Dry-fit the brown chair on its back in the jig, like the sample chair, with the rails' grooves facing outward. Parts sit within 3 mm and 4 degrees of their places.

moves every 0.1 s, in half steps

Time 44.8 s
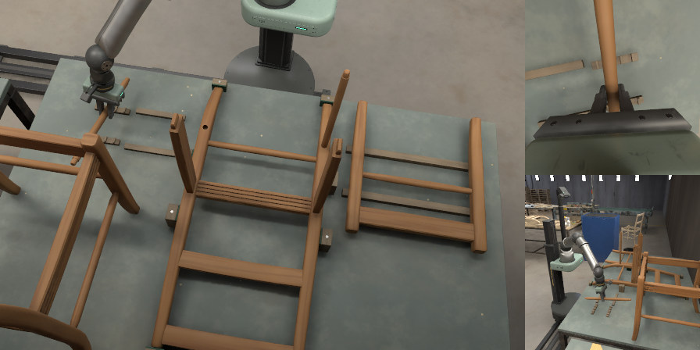C564 R385823457484596479404490528019e448719521

R581450451471510517500
R584454456471508517500
R588456460471508517500
R587454466471506517500
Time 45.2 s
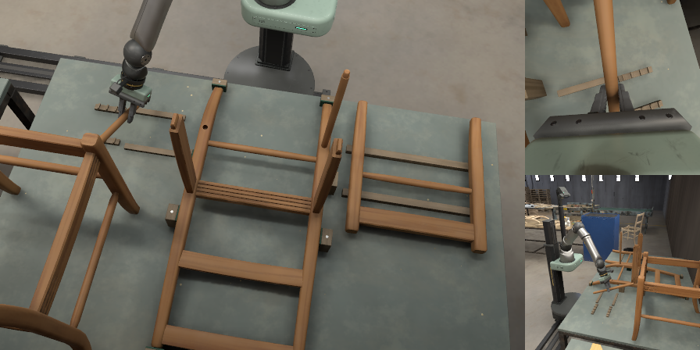C564 R404813447469586459408484537019e462702521

R590452470471506517500
R589448476469506518500
R590446480469504518500
R587442486469504518500e565460511
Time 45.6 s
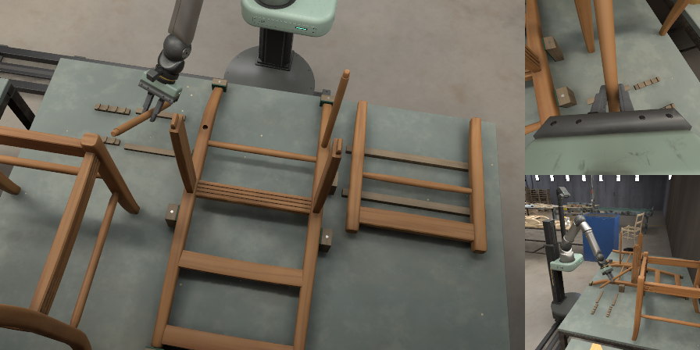C564 R424801442457569442412482544019e479690522

R586440491468504516500
R582438495466502516500
R579438498466502514500
R574438503466502514500
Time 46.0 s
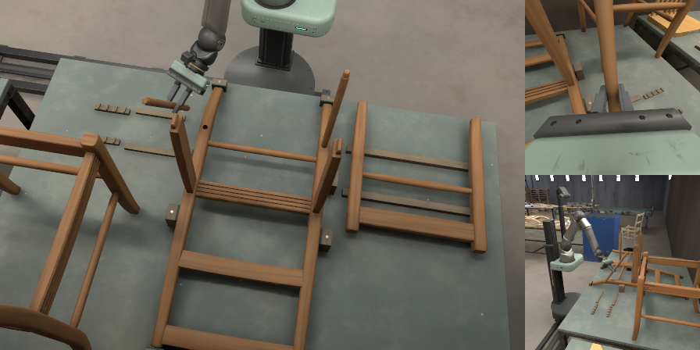C564 R442788442448547429415484551019e490683526

R566440506466500514500
R561444509466500512500
R553452511465502510500
R546460510465500510500
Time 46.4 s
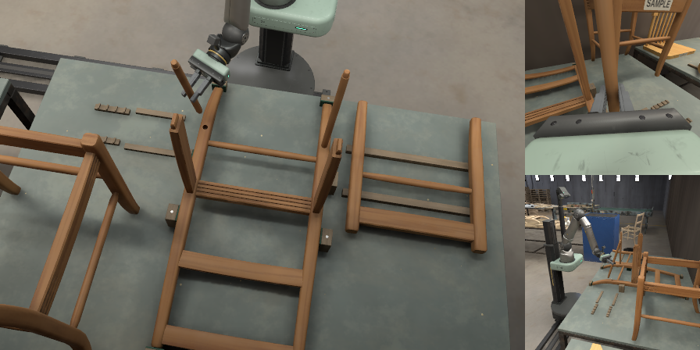C564 R455776444445522420417490555019e496680527

R534478508465500508500
R526494508465498506500
R517524505472498505500
R509542503482498503500
